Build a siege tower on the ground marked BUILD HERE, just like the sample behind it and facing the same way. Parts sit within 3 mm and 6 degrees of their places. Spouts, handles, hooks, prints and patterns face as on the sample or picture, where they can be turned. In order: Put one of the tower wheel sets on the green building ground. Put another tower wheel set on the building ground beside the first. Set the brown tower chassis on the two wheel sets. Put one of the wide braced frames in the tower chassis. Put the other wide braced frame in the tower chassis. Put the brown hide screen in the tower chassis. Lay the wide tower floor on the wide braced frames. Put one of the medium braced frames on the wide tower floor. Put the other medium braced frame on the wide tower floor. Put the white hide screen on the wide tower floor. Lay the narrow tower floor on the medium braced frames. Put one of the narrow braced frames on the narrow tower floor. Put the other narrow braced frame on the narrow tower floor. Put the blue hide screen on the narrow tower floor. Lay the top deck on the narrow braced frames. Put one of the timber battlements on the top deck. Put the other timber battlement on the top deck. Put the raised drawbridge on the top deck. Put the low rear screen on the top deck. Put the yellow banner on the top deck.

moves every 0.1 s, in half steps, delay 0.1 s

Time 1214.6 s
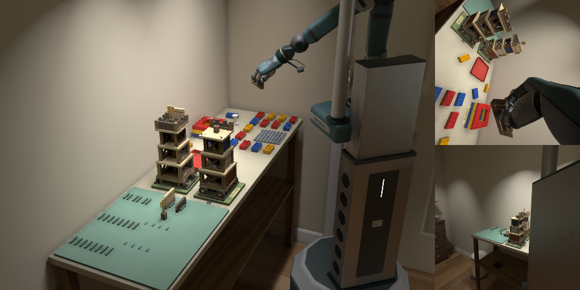C526 R538653714469580551413497451003t516536624i522555626m505554625e652563693

B499501580
B500501577
R500500500500500500500 B500501573
B500501567
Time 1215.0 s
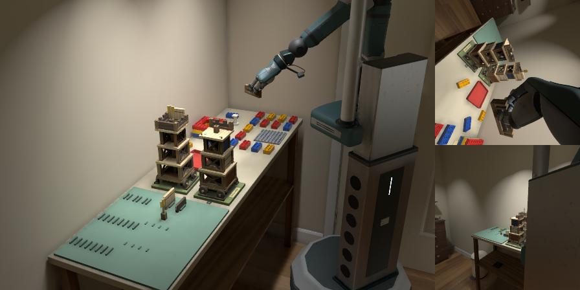C526 R533653686458580542427497432003t516536624i522555626m505554625e648563694

B500501561
B500501554
B500501546
B500501537
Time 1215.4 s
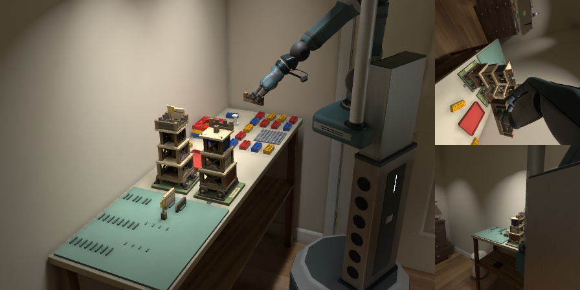C526 R534653665451580533441497420003t516536624i522555626m505554625e646563694

R501500502 B499501528
B499501519
B500501510
hold
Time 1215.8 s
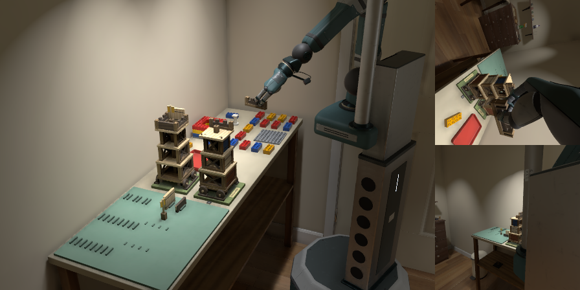C526 R535654656448580529448497415003t516536624i522555626m505554625e645563693

R499500503
hold
hold
hold
